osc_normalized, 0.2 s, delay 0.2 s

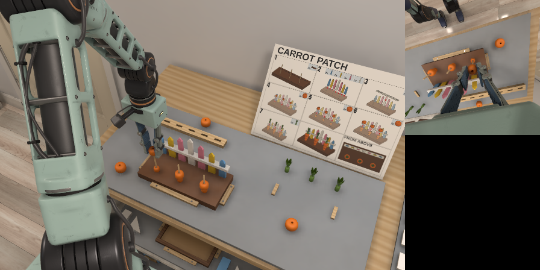R 425 191 138, -1 -1 -100, 0 100 -1, 24. Base. Camera -93 -262 912, 59 33 -73, 46 -89 -3

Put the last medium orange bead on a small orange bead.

[0.002, 0.002, -0.134, 0.000, 0.000, 0.000, 0.71, 0.000, 0.000, 0.000]
